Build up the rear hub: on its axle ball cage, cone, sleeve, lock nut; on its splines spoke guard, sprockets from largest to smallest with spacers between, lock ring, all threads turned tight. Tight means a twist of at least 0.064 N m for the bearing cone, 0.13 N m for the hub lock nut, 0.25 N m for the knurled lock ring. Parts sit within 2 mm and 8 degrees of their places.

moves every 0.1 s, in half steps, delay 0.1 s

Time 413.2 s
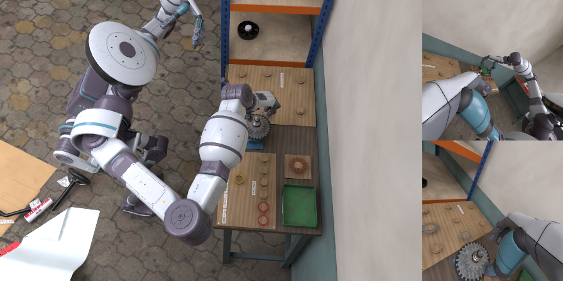C562 R538829454500600500591500541053t521522653i534595654m509594654e476784334 L461797530448531421415480548119t521514652i530370654m506370654e428878623

R502524414500506500500t500498500i500500501m499500500
R503538406500508500500t500506499i500498500m500497499
R503546404500510500500t500501500i500499500m500499500
R503550406500510500500t500502500e434536448
R501552405500510500500t501507499i500495499m500497499e431534452
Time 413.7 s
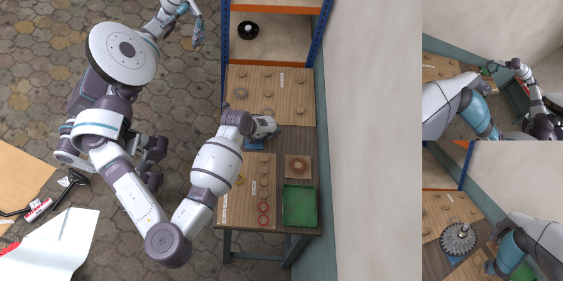C562 R538838431500600500594500535047t521524653i534592655m509591654e462793320 L461797530448531421415480548119t521514652i530370654m506370654e428878623

R501550405500508500500t500501500i500499500m500501500e431534456
R503550406498508500500e432534458
R503554406498510500500m500502501e434534464
R503554406500510500500i500501500e435532470
R501552407500508500500e431530470
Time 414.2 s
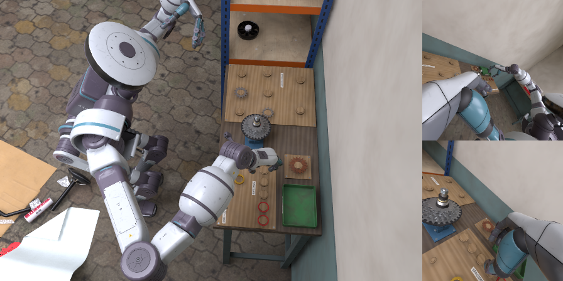C562 R539852406500600500596500527046t521525653i534591655m509592654e443802308 L461797530448531421415480548119t521514652i530370654m506370654e428878623

R501552405500510500500e436524476
R501552407500510500500
R502544418498508500500
R502540430498506500500
R502528450
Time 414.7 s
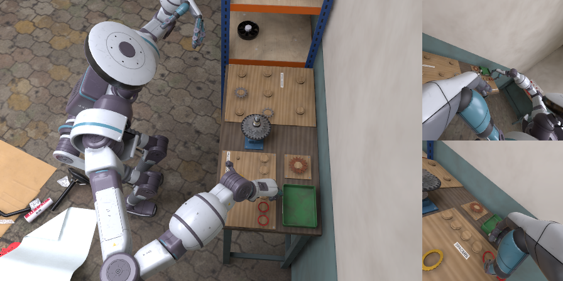C562 R539865382500600500598500519047t521525653i534592654m509592654e426809302 L461797530448531421415480548119t521514652i530370654m506370654e428878623

R500518468500502500500
R500508486
R500502496
hold
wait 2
R505506507
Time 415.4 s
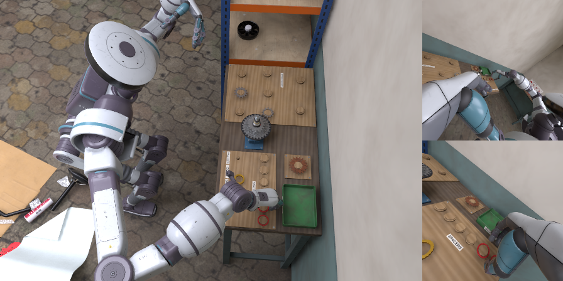C562 R539868376500600500598500518047t521525653i534592654m509592654e422811301 L461797530448531421415480548119t521514652i530370654m506370654e428878623

R511514513
R512524518
R511528513
R505532509
R502532504
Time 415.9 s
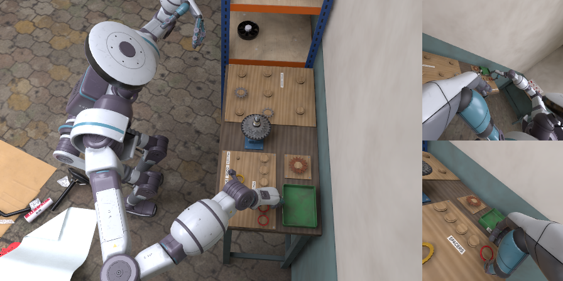C562 R542873379500600500598500518047t521525653i534592654m509592654e426813302 L461797530448531421415480548119t521514652i530370654m506370654e428878623

R500528500e502500500
R500518500
R500508500
hold
hold
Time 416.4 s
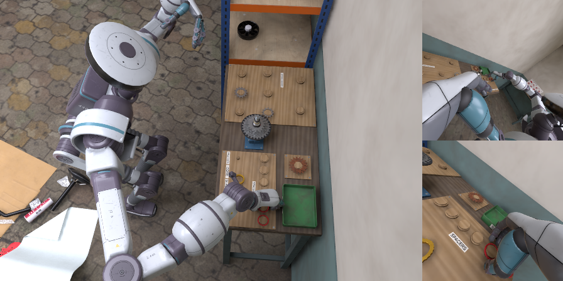C562 R542878380500600500598500518047t521525653i534592654m509592654e426813302 L461797530448531421415480548119t521514652i530370654m506370654e428878623

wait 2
Rt500503500i500497500m500497500
Rt500505500i500495500m500495500
hold
Ri500495500m500495500
Rt500504500i500495500m500495500
Rt501500500m500495500
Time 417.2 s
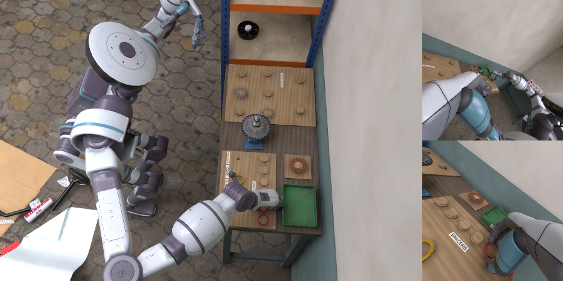C562 R542878380500600500598500518039t521527653i534587654m509587654e426813302 L461797530448531421415480548119t521514652i530370654m506370654e428878623

Rt500502500i499500500m500499500
Rt501504499
Rm500500499
R500500500t500505499i500498499m500498499
R500498500
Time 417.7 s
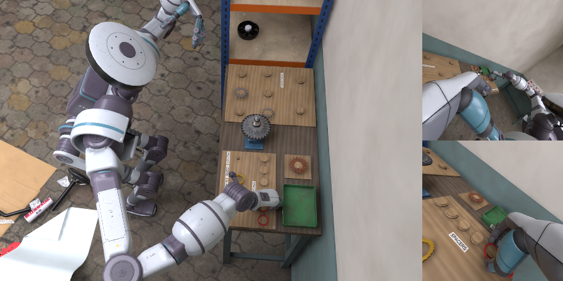C562 R542878380500600500598500518037t521528653i533586655m509585655e427813302 L461797530448531421415480548119t521514652i530370654m506370654e428878623

R500494500
R500492500
R500490500
R500480500
R500464500
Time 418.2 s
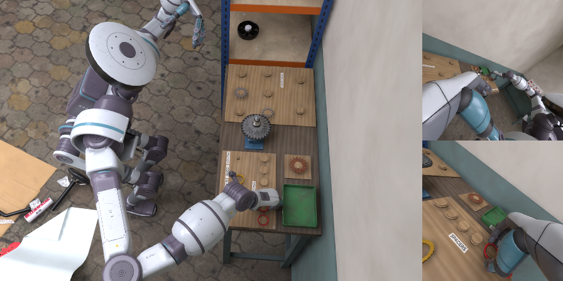C562 R542876380500600500598500518036t521528653i533585654m509585654e426812302 L461797530448531421415480548119t521514652i530370654m506370654e428878623

R501454510
R499452526500498500500
R497454546500492502500
R496452566500488502500e539478513
R496450584500484500500e550476518
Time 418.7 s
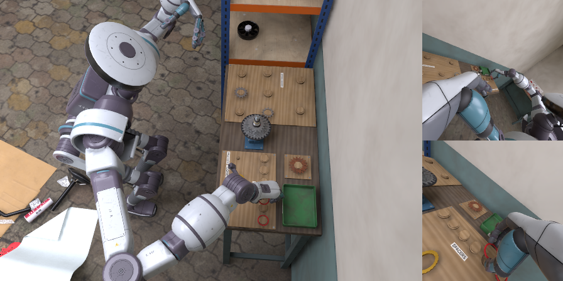C562 R542866385500600500598500520036t521528653i533585654m509585654e429810303 L461797530448531421415480548119t521514652i530370654m506370654e428878623

R495446592500480500500e554470520
R493446594500478500500
R495444594500480500500
R495446596500480500500
R495444596500478500500e562466535
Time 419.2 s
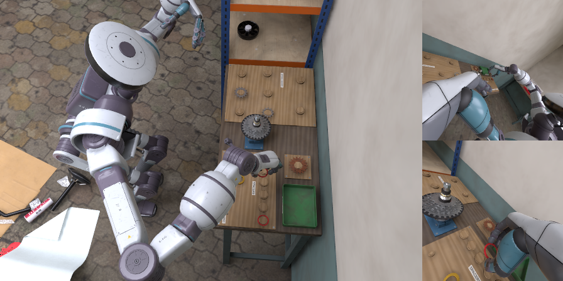C562 R540850411500600500592500538036t521528653i533585654m509585654e447801310 L461797530448532421415480548119t521514652i530370654m506370654e428878623

R495444596502478502500e560458537
R495442596502480500500
R495446596502480500500
R495446596500480500500
R495456594500480500500e560466551
